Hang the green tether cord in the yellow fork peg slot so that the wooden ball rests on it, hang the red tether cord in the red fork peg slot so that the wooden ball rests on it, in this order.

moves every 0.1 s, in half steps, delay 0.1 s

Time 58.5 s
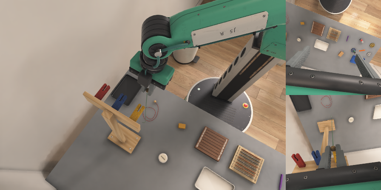C567 R502638312491599486584500446012e596554328 L633598291501600500592499462110e723561274

hold
hold
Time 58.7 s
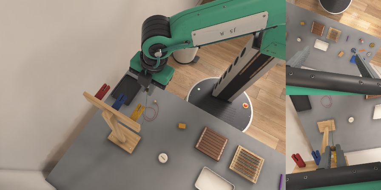C567 R502638312491599486584500446012e596554328 L633598291501600500592499462110e723561274

hold
hold
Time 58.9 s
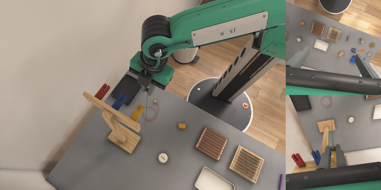C567 R502638312491599486584500446012e596554328 L633598291501600500592499462110e723561274

hold
hold
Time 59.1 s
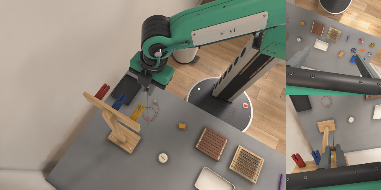C567 R502638312491599486584500446012e596554328 L633598291501600500592499462110e723561274

hold
hold
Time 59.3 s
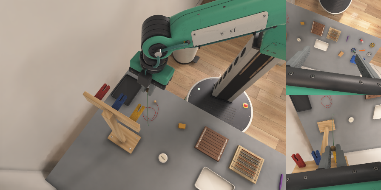C567 R502638312491599486584500446012e596554328 L633598291501600500592499462110e723561274

hold
hold
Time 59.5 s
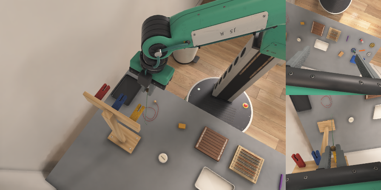C567 R502638312491599486584500446012e596554328 L633598291501600500592499462110e723561274

hold
hold
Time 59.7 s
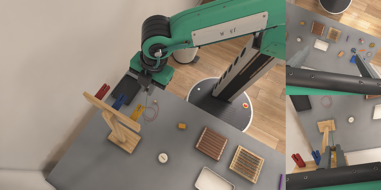C567 R502638312491599486584500446012e596554328 L633598291501600500592499462110e723561274

hold
hold
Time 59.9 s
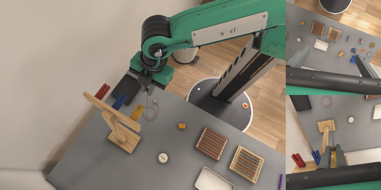C567 R502638312491599486584500446012e596554328 L633598291501600500592499462110e723561274

hold
hold
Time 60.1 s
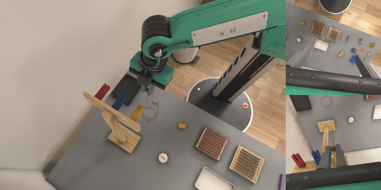C567 R502638312491599486584500446012e596554328 L633598291501600500592499462110e723561274

hold
hold
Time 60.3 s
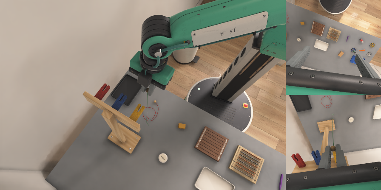C567 R502638312491599486584500446012e596554328 L633598291501600500592499462110e723561274

hold
hold
R501502498
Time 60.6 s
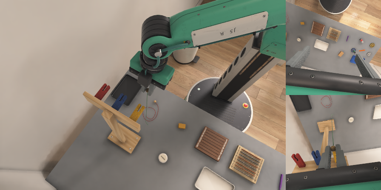C567 R502638312491599486584500446012e596554328 L633598291501600500592499462110e723561274

R498508493
R493516486
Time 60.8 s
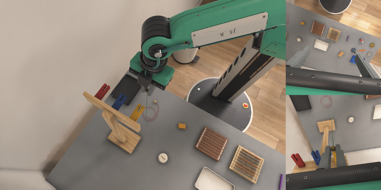C567 R502639312491599486584500446012e596554328 L633598291501600500592499462110e723561274

R489522478
R486524474
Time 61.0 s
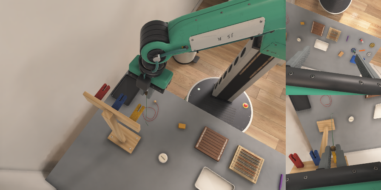C567 R501641310491599486584500446012e595555327 L633598291501600500592499462110e723561274

R484518473498502501500
R484512475
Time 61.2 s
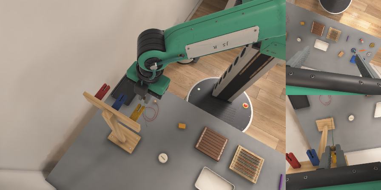C567 R499644307491599486584500446012e593558325 L633598291501600500592499462110e723561274

R484504475
R487504478e479512492
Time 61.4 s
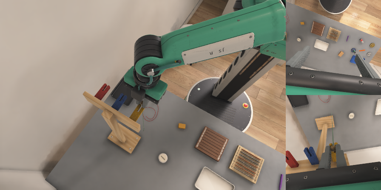C567 R497645304490598485584500445012e591559324 L633598291501600500592499462110e723561274

R488504482500500500500
R493506488
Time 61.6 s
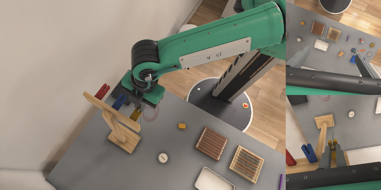C567 R496645301490598485584500445012e589560323 L633598291501600500592499462110e723561274

R497506495
R501504498
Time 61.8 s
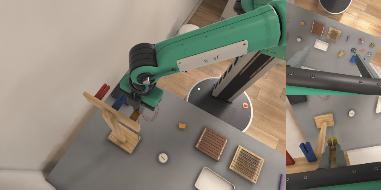C567 R495646300491598485584500446012e588561323 L633598291501600500592499462110e723561274

hold
R501500502
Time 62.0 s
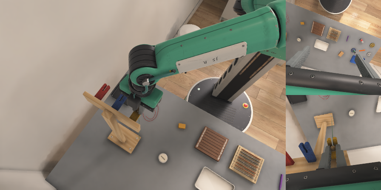C567 R495647300490598485584500445012e588561322 L633598291501600500592499462110e723561274

hold
hold
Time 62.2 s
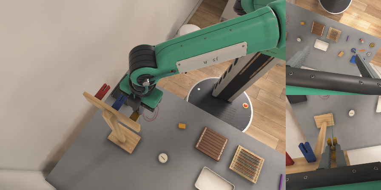C567 R495647300490598485584500446012e588562322 L633598291501600500592499462110e723561274

hold
hold
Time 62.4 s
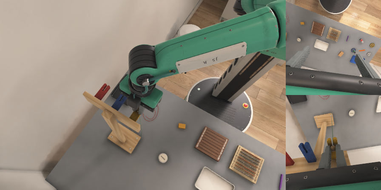C567 R495647300490598485584500446012e588562322 L633598291501600500592499462110e723561274

hold
hold
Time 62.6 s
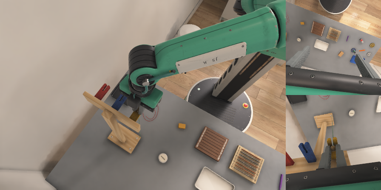C567 R495647300490598485584500446012e588562322 L633598291501600500592499462110e723561274

R501498502500500500515
hold
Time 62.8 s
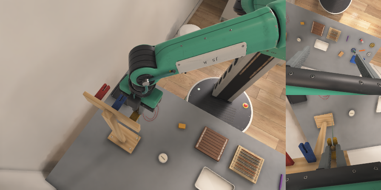C567 R495647300490598485584500446013e588562322 L633598291501600500592499462110e723561274

hold
hold
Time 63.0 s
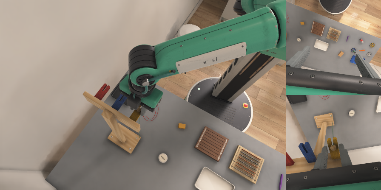C567 R495647300491598485584500446027e588562322 L633598291501600500592499462110e723561274

hold
hold
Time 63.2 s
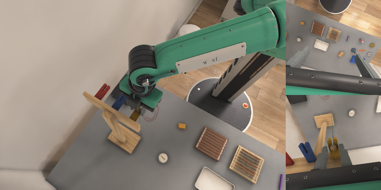C567 R495647300491598485584500446027e587562322 L633598291501600500592499462110e723561274

hold
hold
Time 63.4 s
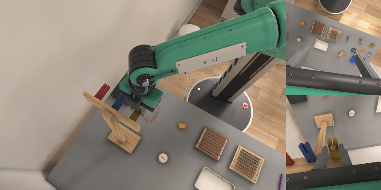C567 R495647300491598485584500446027e587562322 L633598291501600500592499462110e723561274

hold
hold
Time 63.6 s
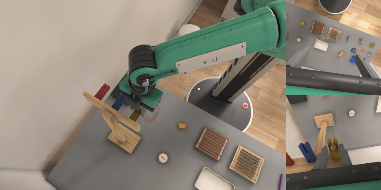C567 R495647300491598485584500446027e587562322 L633598291501600500592499462110e723561274

hold
hold
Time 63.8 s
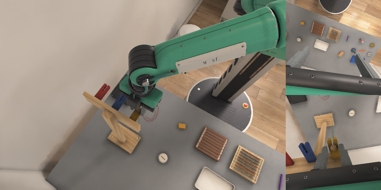C567 R495647300491598485584500446027e587562322 L633598291501600500592499462110e723561274

hold
hold
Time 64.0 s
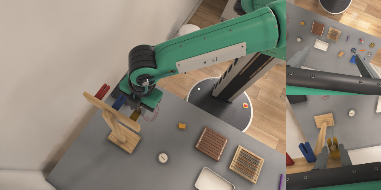C567 R495647300491598485584500446027e587562322 L633598291501600500592499462110e723561274

hold
hold
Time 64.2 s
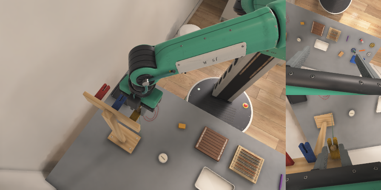C567 R495647300490598485584500446027e587562322 L633598291501600500592499462110e723561274

hold
hold
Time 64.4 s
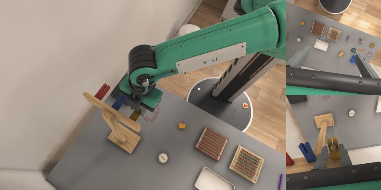C567 R495647300491598485584500446027e587562322 L633598291501600500592499462110e723561274

hold
hold
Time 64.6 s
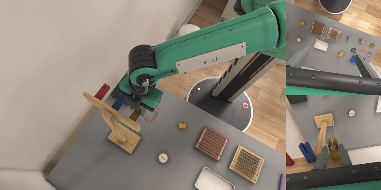C567 R495647300490598485584500446027e587562322 L633598291501600500592499462110e723561274

hold
hold
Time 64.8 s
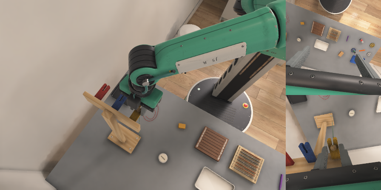C567 R495647300490598485584500446027e587562322 L633598291501600500592499462110e723561274

R503494503
R505492505
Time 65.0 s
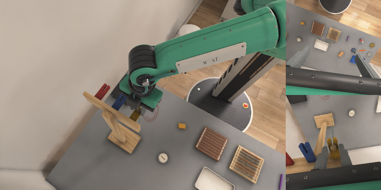C567 R495647300491598485584500446027e587562322 L633598291501600500592499462110e723561274

R509490513
R513492520
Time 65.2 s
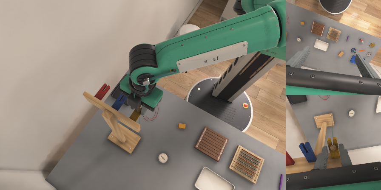C567 R495646300491598485584500446027e588561323 L633598291501600500592499462110e723561274

R518498532500498500500
R522506541500494500503
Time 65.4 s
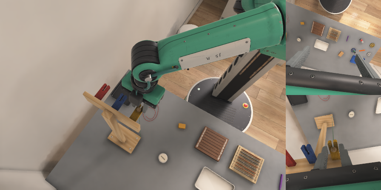C567 R497646302490598485584500446027e589560323 L633598291501600500592499462110e723561274

R526524548502492501500e506488510
R528542551502488499500
